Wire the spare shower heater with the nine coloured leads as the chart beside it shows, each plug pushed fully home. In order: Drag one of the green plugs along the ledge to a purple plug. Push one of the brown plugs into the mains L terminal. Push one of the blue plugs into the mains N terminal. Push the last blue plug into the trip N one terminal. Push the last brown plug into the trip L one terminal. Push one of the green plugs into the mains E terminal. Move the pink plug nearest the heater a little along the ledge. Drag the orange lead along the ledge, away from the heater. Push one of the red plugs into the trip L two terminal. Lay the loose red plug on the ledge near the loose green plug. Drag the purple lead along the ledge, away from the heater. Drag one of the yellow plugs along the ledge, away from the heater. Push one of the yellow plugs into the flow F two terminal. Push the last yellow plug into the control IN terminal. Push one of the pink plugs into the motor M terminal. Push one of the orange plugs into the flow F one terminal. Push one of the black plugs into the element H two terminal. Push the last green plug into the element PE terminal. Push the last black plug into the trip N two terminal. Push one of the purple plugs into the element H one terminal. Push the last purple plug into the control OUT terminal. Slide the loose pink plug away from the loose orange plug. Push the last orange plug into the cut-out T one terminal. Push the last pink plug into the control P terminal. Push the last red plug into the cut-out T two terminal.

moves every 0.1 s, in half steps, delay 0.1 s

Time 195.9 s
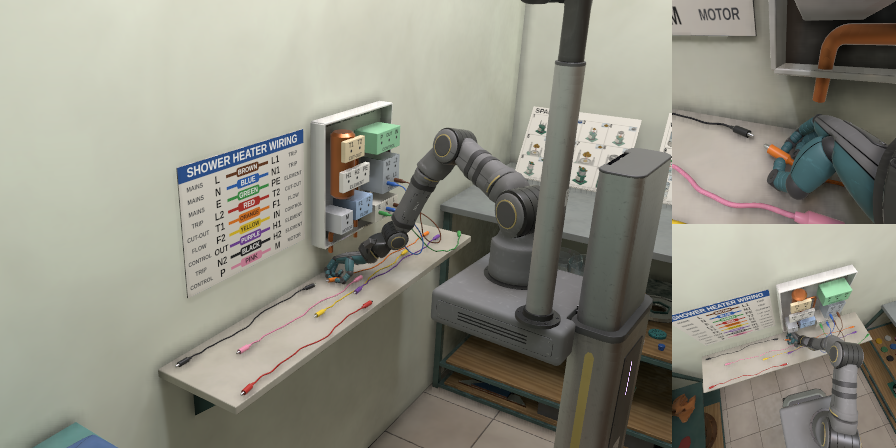C522 R500709669455573449426500567002t515528589i516548590m506536559e576608656

Ri501493497
Rm500500497
Rt501504499i501495498
Rm500500497
hold
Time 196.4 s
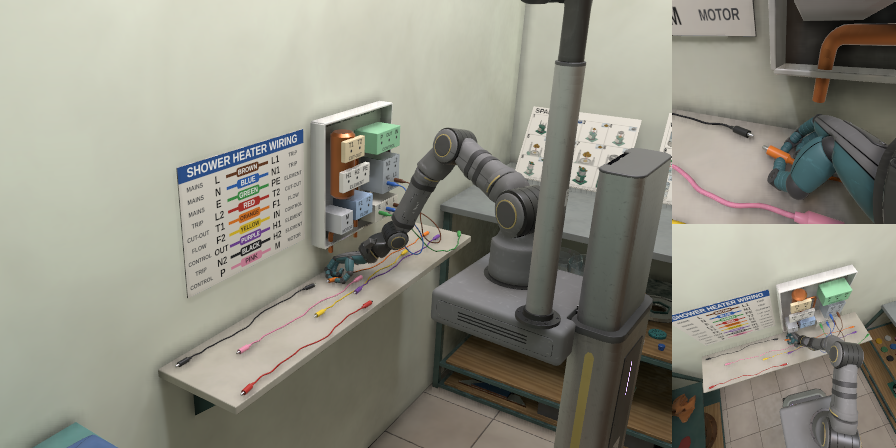C522 R500709669455573449426500567002t515528590i515548591m505536555e576608656

Rm500501498
hold
R498496495
R495488488500498500500
R485484468500492500500
R472486444500488500500
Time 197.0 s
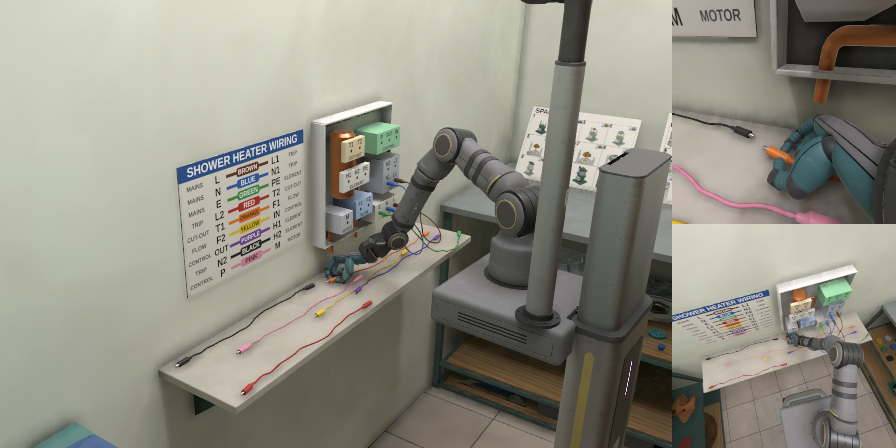C522 R500708668455573449425500567002t515528590i516548592m505537553e576607655

R456490418500488500500
R441490399
R431478392499492497500
R427460390498488495500
R424452393496480489500e472474462
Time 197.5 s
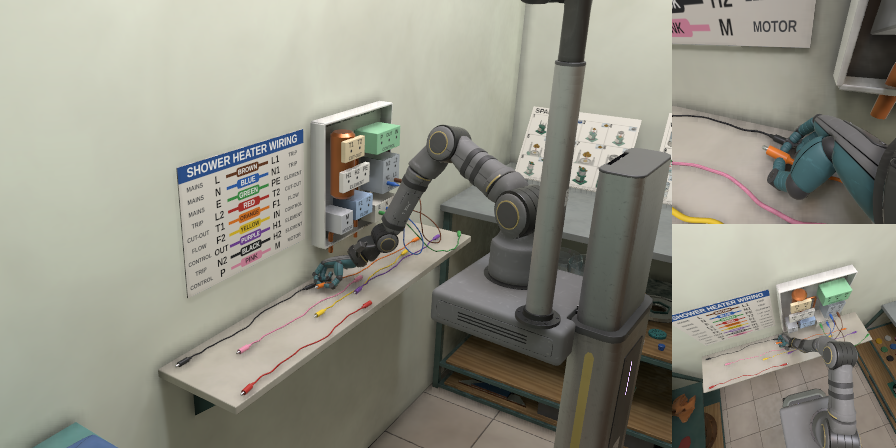C522 R490705651459573446421501561002t515528590i516548592m505537553e569604649

R421454389497474483500e477486471
R419468388498472481500t501505498i501494497
R417488388502476483500i501495497
R417500385503482486500t501506498i501494496
R417506383503488490500t500504498i501495497
